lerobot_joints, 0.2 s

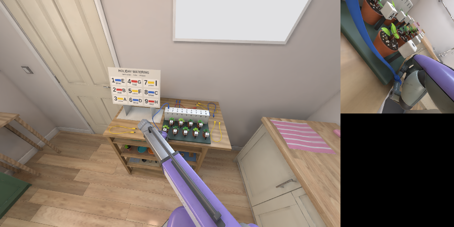R joints -51 81 209 -33 -107 113, 513 413 903, -11 -12 -99, 40 -92 7, 0, tips 18 35 103, 19 58 103, 7 35 85, -9 31 77, -18 32 69. Torso joints 700. Base. Head 18 43. Camera 35 199 1686, 70 23 -68, 31 -95 0
{"j1.pos": -51.2, "j2.pos": 81.3, "j3.pos": 208.9, "j4.pos": -33.1, "j5.pos": -106.8, "j6.pos": 112.7, "grip.pos": 0, "thumb_x.pos": 18.2, "thumb_y.pos": 35.2, "thumb_z.pos": 103.0, "index_x.pos": 19.4, "index_y.pos": 58.3, "index_z.pos": 103.2, "middle_x.pos": 6.7, "middle_y.pos": 35.4, "middle_z.pos": 85.1, "ring_x.pos": -8.6, "ring_y.pos": 31.1, "ring_z.pos": 76.9, "little_x.pos": -17.7, "little_y.pos": 31.7, "little_z.pos": 68.7, "t1.pos": 700.2, "forward.pos": 0.0, "left.pos": 0.0, "turn_left.pos": 0.0, "pan.pos": 18.3, "tilt.pos": 42.6}

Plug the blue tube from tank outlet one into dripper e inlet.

{"j1.pos": -51.2, "j2.pos": 81.5, "j3.pos": 207.4, "j4.pos": -33.1, "j5.pos": -107.0, "j6.pos": 112.7, "grip.pos": 1, "thumb_x.pos": 19.2, "thumb_y.pos": 46.2, "thumb_z.pos": 97.0, "index_x.pos": 21.4, "index_y.pos": 46.3, "index_z.pos": 96.2, "middle_x.pos": 6.7, "middle_y.pos": 33.4, "middle_z.pos": 81.1, "ring_x.pos": -8.6, "ring_y.pos": 30.1, "ring_z.pos": 72.9, "little_x.pos": -15.7, "little_y.pos": 30.7, "little_z.pos": 64.7, "t1.pos": 700.2, "forward.pos": 0.0, "left.pos": 0.0, "turn_left.pos": 0.0, "pan.pos": 18.3, "tilt.pos": 42.6}
